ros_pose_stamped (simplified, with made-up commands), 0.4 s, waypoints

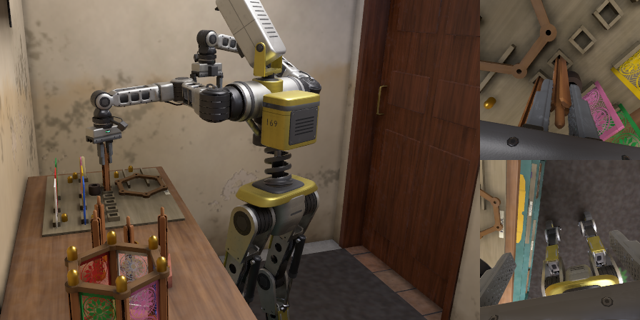R 341 9 331, 0 0 -100, 0 -100 0, 110. L 406 405 134, 0 -1 -100, -11 99 0, 18. Base. Camera -1016 1147 633, 68 -67 -30, -69 -72 3
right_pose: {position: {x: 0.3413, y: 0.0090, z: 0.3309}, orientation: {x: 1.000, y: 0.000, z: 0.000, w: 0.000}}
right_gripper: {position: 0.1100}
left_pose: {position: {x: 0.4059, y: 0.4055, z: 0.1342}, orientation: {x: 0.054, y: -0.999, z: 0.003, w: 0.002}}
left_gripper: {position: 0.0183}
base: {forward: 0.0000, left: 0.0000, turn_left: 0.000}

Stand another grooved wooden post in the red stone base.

right_pose: {position: {x: 0.3413, y: 0.0089, z: 0.3311}, orientation: {x: 1.000, y: 0.000, z: 0.000, w: 0.000}}
left_pose: {position: {x: 0.4039, y: 0.4064, z: 0.1513}, orientation: {x: 0.054, y: -0.999, z: 0.003, w: 0.002}}
left_gripper: {position: 0.0002}
